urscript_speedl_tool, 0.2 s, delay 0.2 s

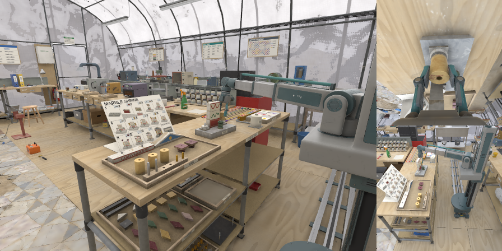R 247 317 1443, -15 98 -14, 70 0 -72, 40. Base. Camera 1294, 0 27 96, 100 0 0

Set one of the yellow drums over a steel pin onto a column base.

speedl(in_tool([0.002, 0.000, 0.010, 0.00, 0.00, 0.00]), a=5)
rq_move(116)
set_base([0.000, 0.000, 0.00])
